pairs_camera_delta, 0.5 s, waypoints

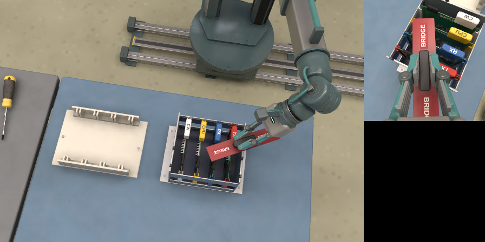R 156 51 1067, -68 48 55, -33 -88 35, 15. Base. Camera 1182, 4 -38 -92

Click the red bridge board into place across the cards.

position x=-93 y=+39 z=-1 rotation rx=-1.0 ry=+10.6 rz=+26.0 grip=-15 | base forward=+0 left=+0 turn_left=+0.0
